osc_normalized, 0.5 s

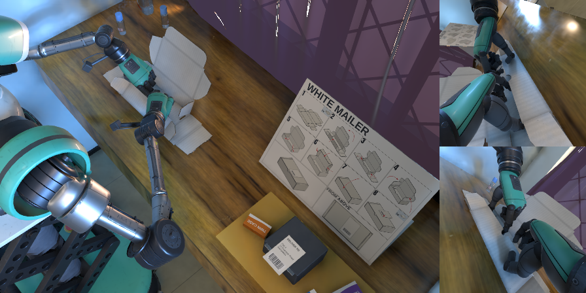R 476 -14 23, 33 28 -90, 68 59 43, 10, tips 18 29 103, 18 65 108, 7 43 74, -10 40 66, -22 39 60. L 498 82 18, 25 0 -97, 2 100 0, 47, tips 16 -4 124, 16 -88 126, 6 -44 74, -10 -40 66, -21 -39 59. Base. Camera -26 -786 1185, 39 39 -84, 70 -71 0

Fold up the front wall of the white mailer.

[0.000, 0.000, 0.000, 0.000, 0.000, 0.000, 0.59, 0.028, -0.001, -0.003, 0.000, 0.000, 0.000, 0.000, 0.000, 0.000, 0.000, 0.000, 0.000, 0.000, 0.000, 0.000, 0.000, 0.000, 0.000, 0.000, 0.000, 0.000, 0.33, 0.000, 0.000, 0.000, -0.005, -0.036, 0.000, 0.000, 0.000, 0.000, 0.000, 0.000, 0.000, 0.000, 0.000, 0.000, 0.000, 0.000, 0.000]
